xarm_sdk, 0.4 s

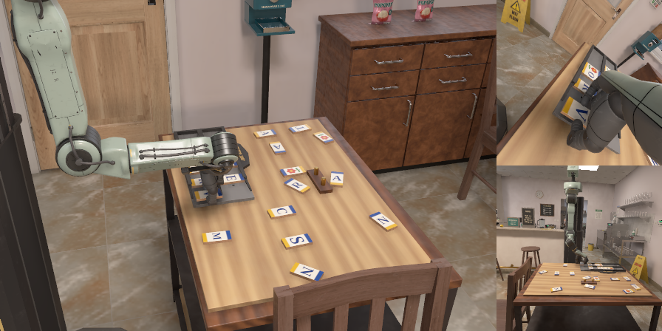R 386 205 34, -1 2 -100, -22 97 2, 18, tips 22 30 128, 23 82 130, 8 54 76, -14 52 67. Base. Camera 470 -1107 944, 2 85 -52, 100 -1 1
arm.set_servo_cartesian([385.7, 205.4, 34.4, 178.8, -0.1, -167.1])
arm.set_gripper_position(136)
arm.move_thumb(22.1, 30.2, 128.5)
arm.move_index(22.9, 81.7, 129.7)
arm.move_middle(8.0, 53.9, 75.9)
arm.move_ring(-13.8, 51.5, 67.3)
base.move(0.0, 0.0, 0.0)

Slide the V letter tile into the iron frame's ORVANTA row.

arm.set_servo_cartesian([381.7, 218.0, 23.5, 178.8, 0.0, -167.1])
arm.set_gripper_position(22)
arm.move_thumb(21.9, 35.1, 126.5)
arm.move_index(23.9, 74.7, 127.3)
arm.move_middle(8.0, 53.1, 76.6)
arm.move_ring(-13.8, 51.6, 67.2)
